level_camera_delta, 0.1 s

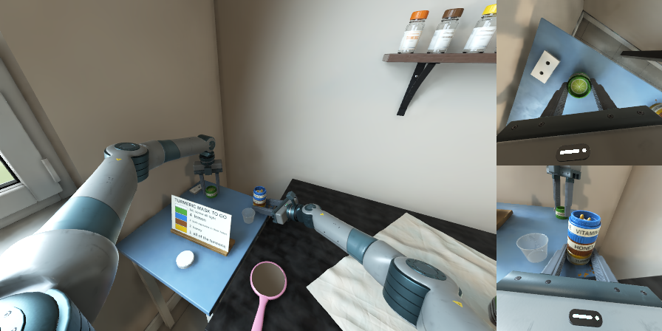R 53 596 654, -71 34 61, 65 0 76, 57. L -187 586 743, 0 100 -1, 99 0 16, 56. Base. Camera 614, 0 51 86, 100 0 0

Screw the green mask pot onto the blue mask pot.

R500501500500500500490 L503470499500498500490 B500500500
